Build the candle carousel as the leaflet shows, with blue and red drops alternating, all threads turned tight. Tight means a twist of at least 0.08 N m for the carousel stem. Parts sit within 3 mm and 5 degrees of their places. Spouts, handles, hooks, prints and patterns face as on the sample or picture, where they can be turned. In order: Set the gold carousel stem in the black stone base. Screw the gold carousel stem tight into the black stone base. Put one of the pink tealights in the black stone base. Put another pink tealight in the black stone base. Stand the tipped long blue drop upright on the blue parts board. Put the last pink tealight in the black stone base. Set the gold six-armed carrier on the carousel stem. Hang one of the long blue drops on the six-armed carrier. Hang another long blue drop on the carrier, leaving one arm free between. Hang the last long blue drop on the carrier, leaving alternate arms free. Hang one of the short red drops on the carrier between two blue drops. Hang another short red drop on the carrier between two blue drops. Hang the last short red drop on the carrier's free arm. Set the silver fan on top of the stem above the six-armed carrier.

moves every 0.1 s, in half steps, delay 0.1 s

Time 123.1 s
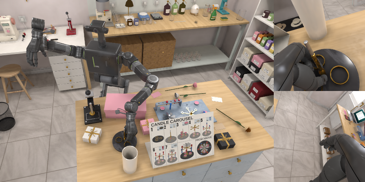C541 R348678527500600500479500402096t515488623i521606624m504606625r487607622l472604602e321686596 L487782450466593485460500592006t515469624i516439626m506457574r490460566l478461560e535739548

L500498500500522500500t500498499i500503499
L500498500500536500500t501492498i501507497m500500498r500499499l501499498
L500498500500546500500t501486496i502511495m500500497r500500497
L499498498500550500500l501500497
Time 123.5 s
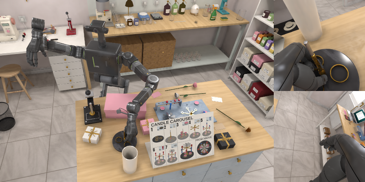C541 R348678527500600500479500402096t515488623i521606624m504606625r487607622l472604602e321686596 L487782450464593491474500597004t516469624i516441625m506456574r490460566l479461559e535739548

L499496498500552500500i501512496m500500497r500500497l500500497
L499496498498554501500i501511496m500500497r500500497
L499496498498552501500m500500497r500500497l500500498
L497496499497544499500m500500497r500500497l501499498
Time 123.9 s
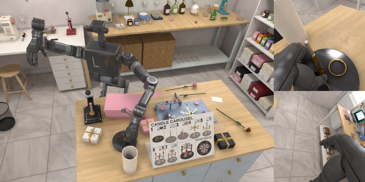C541 R348678527500600500479500402096t515488623i521606624m504606625r487607622l472604602e321686596 L487782449463593505511499599003t516467624i516442625m506456570r490460562l479460556e531741546

L497496499499532498500
Lm500500497r500499497l500499498
L499496503500506500500
Lt500487496m500500497l500500498
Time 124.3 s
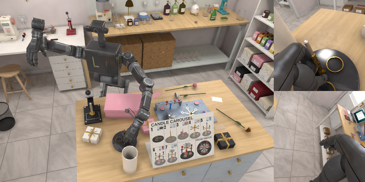C541 R348678527500600500479500402096t515488623i521606624m504606625r487607622l472604602e321686596 L487783449465593513533499594003t516468624i516443625m506456567r491460559l479459554e524741542

hold
Lm500499498r499499499l500499499
Le503488501
Le504478500
